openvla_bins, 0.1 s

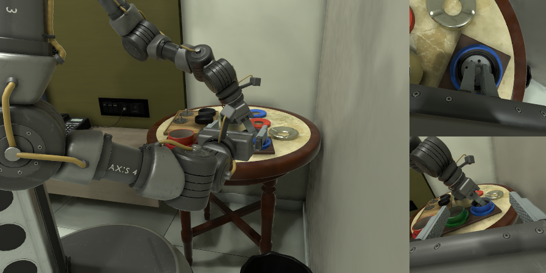R 82 -20 726, 38 -37 85, 92 12 -37, 110. L 147 -7 912, 53 76 37, 11 38 -92, 12. Base. Camera 532, -4 -92 -38

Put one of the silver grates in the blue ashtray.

128 128 128 128 128 128 255 128 128 128 128 128 128 52 128 128 128
